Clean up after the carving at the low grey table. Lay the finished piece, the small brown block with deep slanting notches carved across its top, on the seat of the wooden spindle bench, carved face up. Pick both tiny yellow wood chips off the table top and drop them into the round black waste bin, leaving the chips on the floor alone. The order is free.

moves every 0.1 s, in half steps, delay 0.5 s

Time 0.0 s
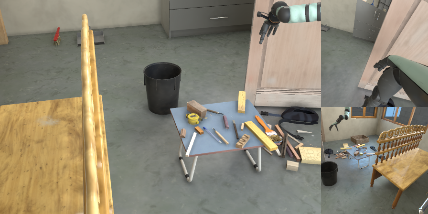C533 R635688710477597509528498596096t515488623i526605624m505606625r484606622l460602603e700626634

hold
Rm500498500
Rm500481499r501490501l500498501
Rm500456485r504458494l505476507
Rm500444462r505437467l511447495
Ri500499500m500458456r504448447l512439467
Rm500481468r501476456l507460453
Rr500495478l502488465
Ri500501500m500499493r500499493l499502484
Ri500499501m500500495r500500495l500501494
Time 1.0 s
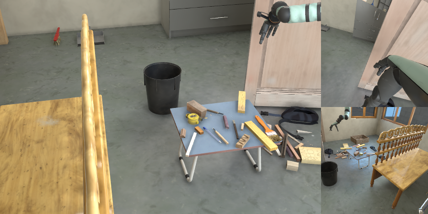C533 R635688710477597509528498596081t515488623i526605624m505562610r488564615l466576610e700626634

R500502496504498502500t500503501i499492501
R499504488510494505500t500507501i499488501r500501498
R501508480517490507500t500510501i499488500l500500499
R500512478523488508500t500511501i499489496
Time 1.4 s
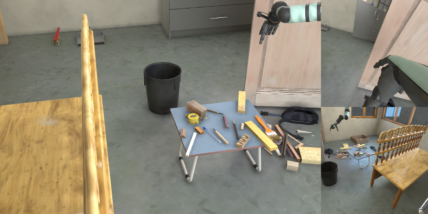C533 R635688710477597509528498596071t515488623i526605624m505543578r489539570l473537563e700626634

R498512476525488510500t500510498i499490491
R498512474525486510500t500511493i499490487
R498512474527486508500t500511489i499491488
R498512476525488508500t500510486i499490493
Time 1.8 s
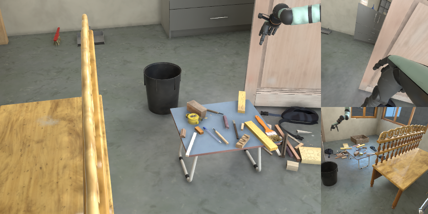C533 R635689708474595515524491597059t515495624i525593626m505544574r489540566l473537560e705625633

R499510480522490506500t500510490i499490497
R499508482520490505500t500510494i499490499
R497508486514492505500t500511498i499490499
R499508490510496503500t500510500i499495500
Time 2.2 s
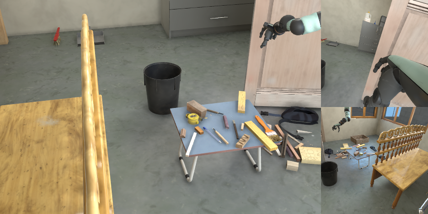C533 R635692703466589530516473595037t515509619i524579613m505544574r489540566l473538560e713624633

R500504494508498501500t500510500i499495500
hold
Rt500496499i500497499
Rt501503497i499490495m500500498r500500498l500500498
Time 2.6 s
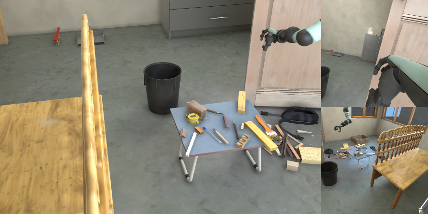C533 R634693699459582540510460591019t515521608i523566610m505544574r489540566l473538560e714624637

Rt500498500i500499500m500500501r500500499l500501500
Rt500502500m500500501r500500501l500500501
Rt499500501m500500501r500500501l500500501 B502501501
Rt500503501i500502501 B510503506
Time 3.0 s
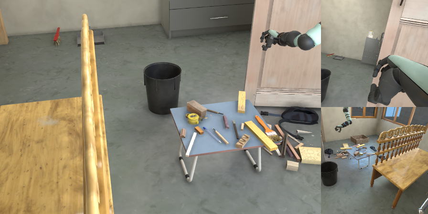C533 R634694699458580543510457590008t515530608i522561610m505544574r489540566l473538560e713624638

B523507513
Rt500502500 B535510520
B545514525
B552516529
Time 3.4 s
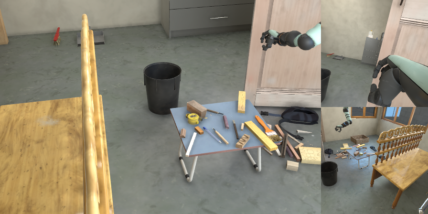C533 R634694699458580543510457590007t516530608i522560609m505544575r489540566l473538560e713624637

B556518532
B558519534
B558519533
B554517531
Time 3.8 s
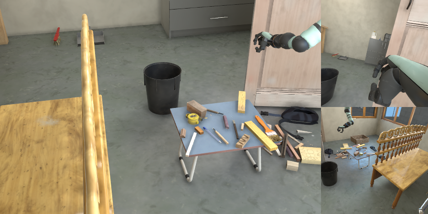C533 R617694688456580540504457590005t515532608i522561610m505544574r489540566l473538560e699624631

B547515527
B539512523
B529509517
B517505510
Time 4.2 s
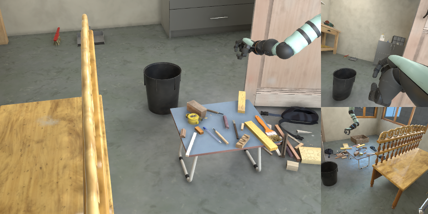C533 R589694666452580536495457590005t515532608i522561610m505544574r489540566l473538560e676624618

R506500504
hold
hold
hold
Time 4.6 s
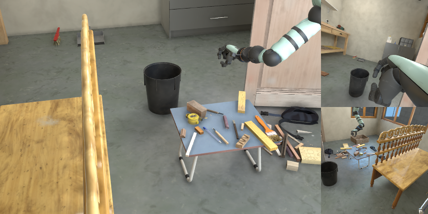C533 R570694648449580532489457590005t515532608i522561610m505544574r489540566l473538560e661624608

hold
hold
hold
hold
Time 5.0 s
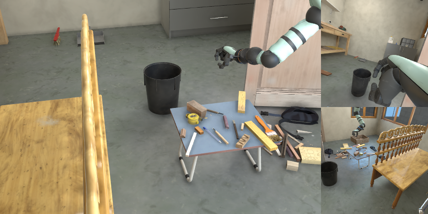C533 R569694648449580532488457589005t515532608i522561610m505544574r489540566l473538560e660624607

R500502500
R500510500e500510500
R500522500e500524500
R500534500e500536500
R500544500e498540498
R500552500e494542498
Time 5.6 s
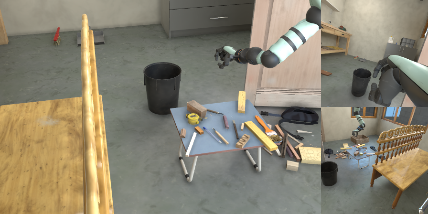C533 R569694647449580532488457589005t515532608i522561610m505544574r489540566l473538560e660624607

R500546500e496542498
R500542500e498540500
R500538500e502538500
R500536500e502540500
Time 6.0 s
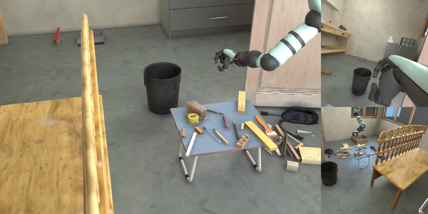C533 R569700647449580532488457589005t515532608i522561610m505544574r489540566l473538560e660631607

R500540500e500540500
R500542500e498540500
R500538500e500540500
R500536500e502540500
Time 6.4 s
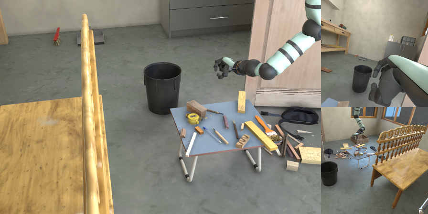C533 R569710647449580532488457589005t515532608i522561610m505544574r489540566l473538560e659640607

R500536500e502540502
R500530500e506540502
R500518500e506528502
hold
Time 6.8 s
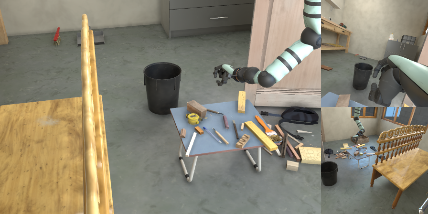C533 R569719647449580532488457589005t515532608i522561610m505544574r489540566l473538560e659649607

hold
hold
hold
hold
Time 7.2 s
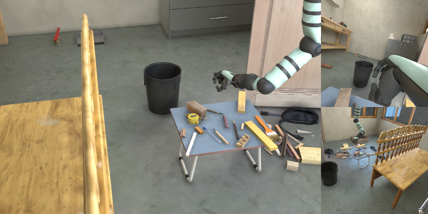C533 R569726647449580532488457589005t515532608i522561610m505544574r489540566l473538560e660657607

R498506498497496492500
R494514496495492482500
R492518497494488474500
R490520497492484470500
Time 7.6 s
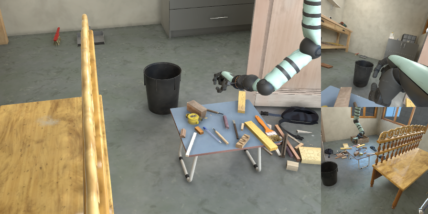C533 R569727647449580532488457589005t515532608i522561610m505544574r489540566l473538560e660657607

R490524497490482471500
R492526497490482471500
R490526495488482471500
R488530495488482471500
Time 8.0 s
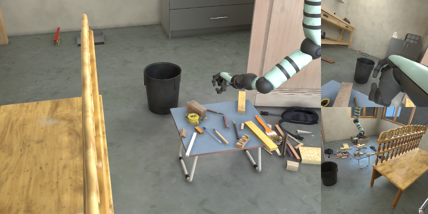C533 R568729647458587527478462590005t515532608i522561610m505544574r489540566l473538560e661657606

R490536497488484473500
R490540497486484475500
R492542497486484477500
R494544498489488483500
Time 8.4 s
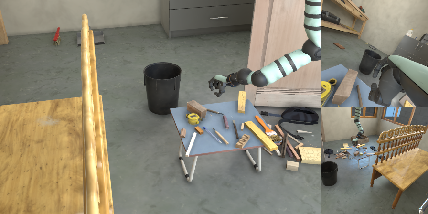C533 R567736645476596515459476588005t515532608i522561610m505544574r489540566l473538560e661657602

R496544498493492488500
R498536498
R500522500
hold
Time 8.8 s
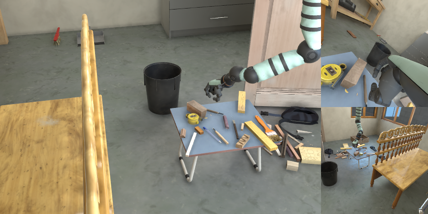C533 R565745644495600503445494583005t515532608i522561610m505544574r489540566l473538560e654658600

hold
hold
hold
R512514497
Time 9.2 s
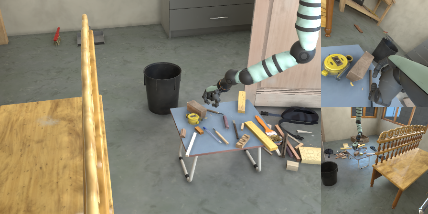C533 R565752644500600500442500581005t515532608i522561610m505544574r489540566l473538560e648659600

R522528495
R514534493498500498500
R497534492
R486532495
R488530495
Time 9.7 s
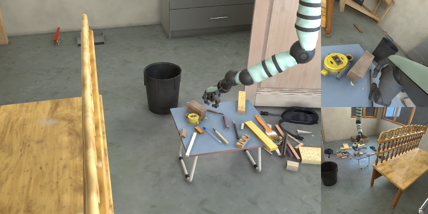C533 R565754644500600500442500581005t515532608i522561610m505544574r489540566l473538560e649659600

R494526496
R498520498
R498510500
hold
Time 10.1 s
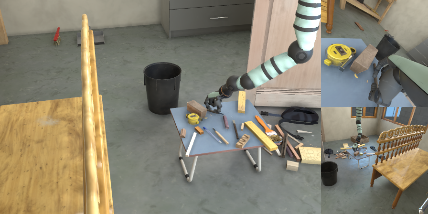C533 R566761642500600499442501581005t515532608i522561610m505544574r489540566l473538560e644659601

hold
hold
Ri500501500
R502502500
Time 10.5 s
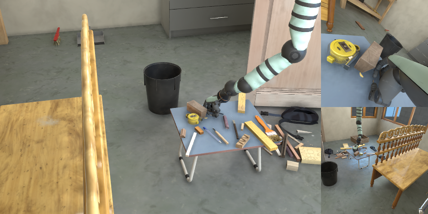C533 R565766642500600499442501581005t515532608i522560609m505544574r489540566l473538560e640659602

R502504500
hold
hold
R502504500i500501501
R502506500t500499501
hold
R502506500i500501502
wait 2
Rt500503501i500498501
Rt500504501i499496501
hold
R504506498t500503501i500496501
Ri500496501
Rt500502500i500496500
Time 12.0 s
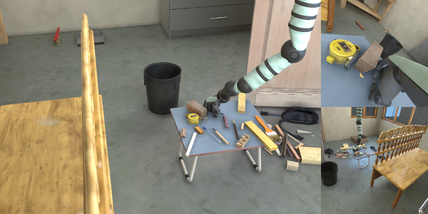C533 R565766642500600499442500581005t515532608i522560609m505544574r489540566l473538560e640659602

Rt500499500i500498500
Rt500501499i500499499m500500499r500500499
Rt501503498i500497498m500500497r500500497l500500497
hold
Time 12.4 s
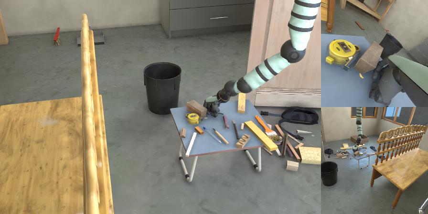C533 R565766642500600499442500581000t515536608i522555609m505544574r489540566l473538560e639659602

Rm500500497r500500497
Rm500500497r500500497l500500498
R506500498
R508494499m500500497r500500497l500500498
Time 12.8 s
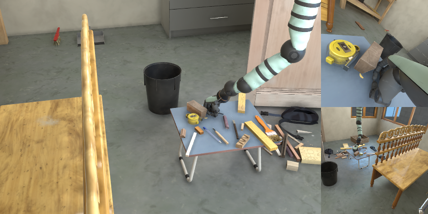C533 R565766642500600499442500581000t515536607i521554609m505544573r489540565l473538559e639659602

R508486501
R506478504m500500497r500501498l500501498
R504474504
R508474503
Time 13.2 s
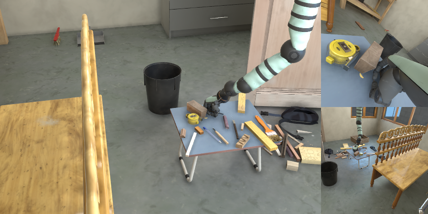C533 R565766642500600499442501581000t516536607i521554609m505544569r489540561l473538556e640659602

R509470507502500502500m500501498r500501499l500501499
R511464511504500504500
R511464515509504511500
R511472521513508519500
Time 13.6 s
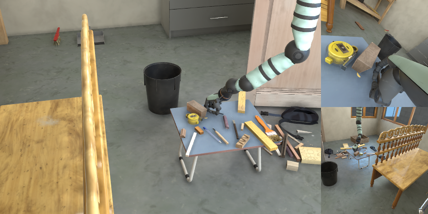C533 R567761642501600499442501581000t516536607i521554609m505544566r488541559l473538554e645659601

R510480525518510525500
R506486528520510527500
R504492528518510527500
R504494528518512527500
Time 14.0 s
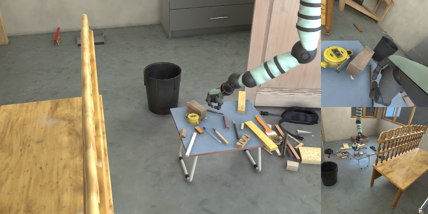C533 R569754645496600503443495582000t516536607i521554609m505545564r488542558l472539553e652659600

R504496526518512529500
R502498524518508527500
R501498522516508525500
R501498520511508521500
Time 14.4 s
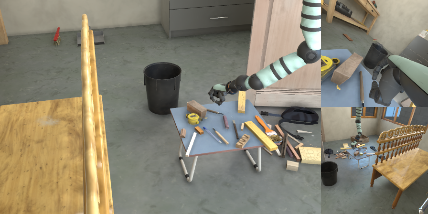C533 R570750652478596517452474584000t516536607i521554609m505545564r488542558l472539553e655658599

R501500516509506517500
R501500512507504514500
R501500508505502508500
R500500504
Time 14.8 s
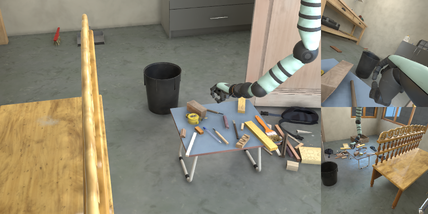C533 R570749658461586532466454582000t516536607i521554609m505545564r488542558l472539553e649659601

hold
hold
hold
hold
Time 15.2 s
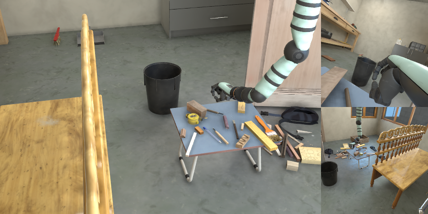C533 R570749660453580537474447580000t516536607i521554609m505545564r488542558l472539553e641659602

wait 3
B500498500
B502493498
R498498502 B506485496
B509476495
B512468494
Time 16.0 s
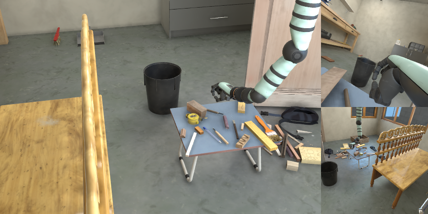C533 R570749661453580537474447580000t516536607i521554609m505545564r488542558l472539553e641659602

B514461492
B517455490
R498500502 B519450489
B520446489
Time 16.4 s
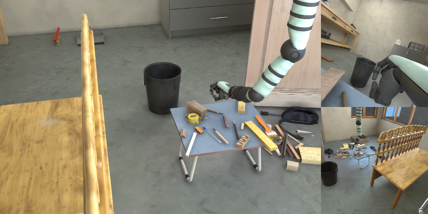C533 R566748666453580538474447581000t516536607i521554609m505545564r488542558l472539553e637659606

B521442488
B523439487
B523437486
B523436486
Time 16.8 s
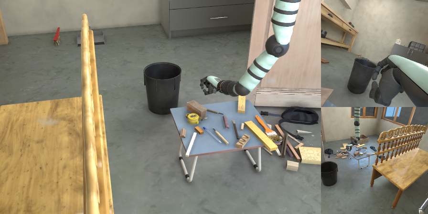C533 R553748683454580539477447581000t516536607i521554609m505545564r488542558l472539553e622659621

B523436486
B523438487
Rt500503499i500496498l500500499 B522441488
B521444488
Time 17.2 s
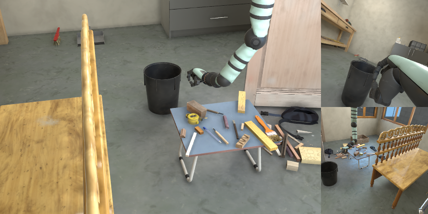C533 R536748707456580541480447582000t516536607i521554609m505545564r488542558l472539553e603659643

B519448489
B517453490
B515459491
B513465492
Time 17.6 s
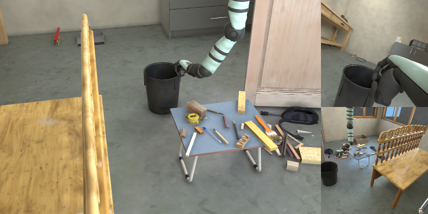C533 R519748733458580543484447583000t516536607i521554609m505545564r488542558l472539552e584659666

B511473494
B508481496
B504488498
hold
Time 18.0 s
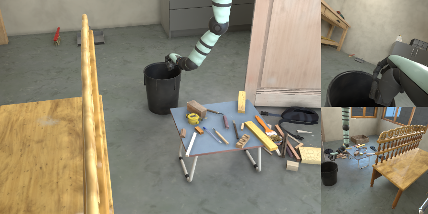C533 R508748754459580544486447583000t515536608i521553609m505545564r488542558l472539552e570659684

hold
hold
hold
hold
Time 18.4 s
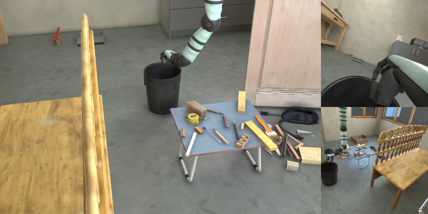C533 R502748763460580545487447584000t515536608i521553609m505545564r488542558l472539552e564659692

hold
hold
hold
Rt500502499i500498499
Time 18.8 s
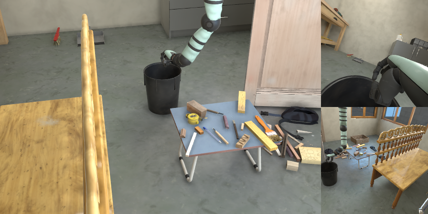C533 R503748762460580545487447584000t515536608i521553609m505545564r488542558l472539552e564659692

Rt500499500i500501500
hold
hold
Rt500497500i500505500m500499503r500499503l500499503
Rt500497500i500506500m500499506r500499505l500499505
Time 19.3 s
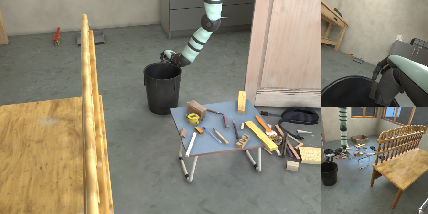C533 R503748762460580545487447584000t515536608i521553609m505545564r488542558l472539552e564659693

Rm500499507r500499506l500498505
Ri500503501m500500506r500499505l500499504
Rt500500501m500500504l500500503
Rl500500502
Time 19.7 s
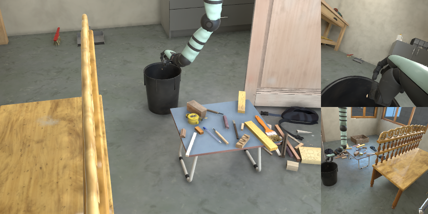C533 R503748762460580545487447584000t515535608i522554609m505545564r488542558l472539552e564659693

Rr500500501
Rm500500501
hold
hold
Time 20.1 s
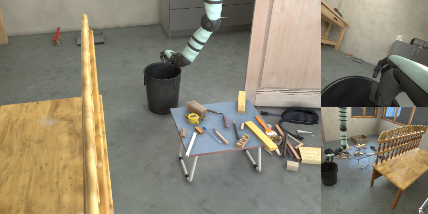C533 R503748762460580545487447584005t515532608i522560609m505544572r489540565l473537558e564659693

B500503498
B500509491
B500517482
B500526474
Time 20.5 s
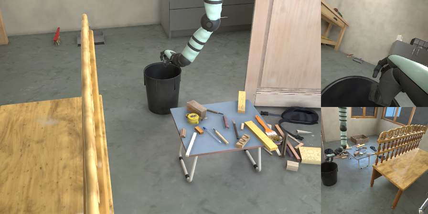C533 R503748762460580545487447584005t515532609i522560610m505543574r489540566l473538559e564659693

B500534466
B500541459
B500547452
B501553446
B502559441
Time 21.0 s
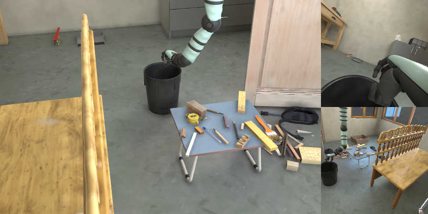C533 R507748760461580546491447584005t515532609i522560610m505543574r489540566l473538559e566659686

B502562437
B502565433
B503567431
B503568431
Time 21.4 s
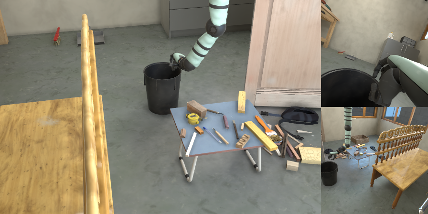C533 R521748749468580551502447585005t515532609i522560610m505543574r489540566l473538559e569659665

B503568431
B502566433
B502564435
B502560438
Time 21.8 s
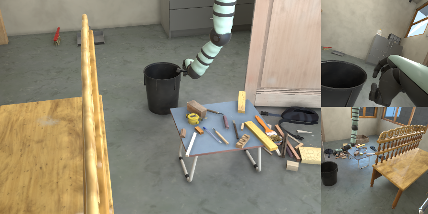C533 R539748728479580556519447583005t515532609i522560610m505543574r489540566l473538559e569659637

B502556443
B501551449
B500545455
B500538461
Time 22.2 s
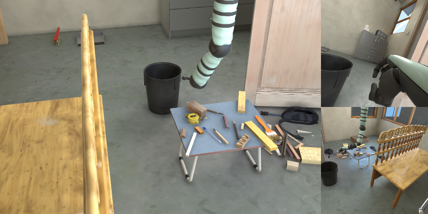C533 R552749703491580559536447577005t515532609i522560610m505543574r489540566l473538559e563659608

B500530469
B500522477
B500514485
hold
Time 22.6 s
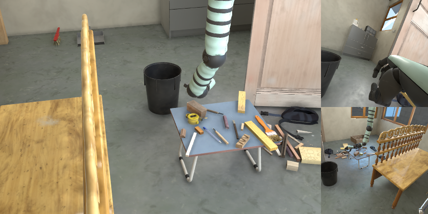C533 R559748681502580560549447569005t515532609i522560610m505543574r489540566l473538559e554659586

hold
hold
hold
hold
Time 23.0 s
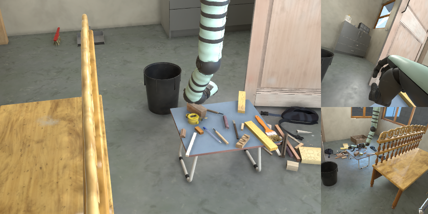C533 R561748669507580560555447565005t515532609i522560610m505543574r489540566l473538559e549659577

hold
hold
hold
hold
